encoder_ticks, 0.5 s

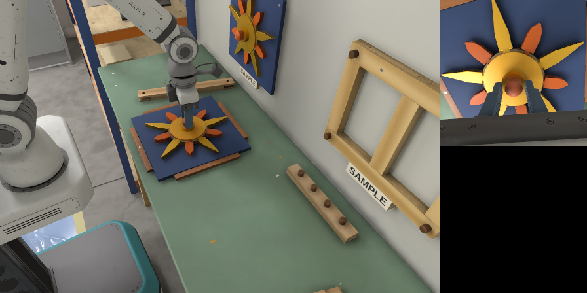R joints 11 16 124 0 40 2, 467 -82 58, -1 0 -100, -23 -97 0, 35. Torso joints 449. Camera 192 -730 639, 36 61 -70, 86 -51 0
2178,2232,3458,2045,2505,2069,35,449

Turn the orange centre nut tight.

2178,2232,3458,2046,2505,1355,35,449
